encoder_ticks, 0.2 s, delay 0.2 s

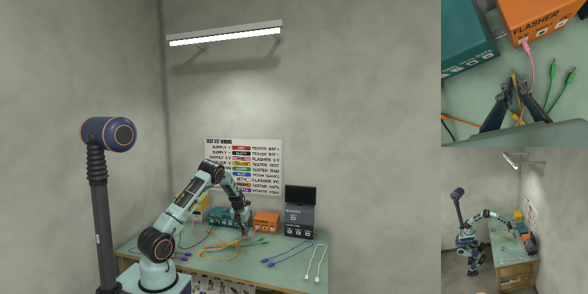R joints 26 48 20 86 -25 28 13, 687 -140 768, 37 -5 -93, -13 -99 0, 10. Torso joints 234. Base. Camera -755 -580 1510, 92 37 -15, 37 -93 -3
2342,2589,2271,3023,1762,2368,2193,10,234,0,0,2048

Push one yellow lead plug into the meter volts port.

2354,2551,2289,3023,1778,2408,2179,0,234,0,0,2048
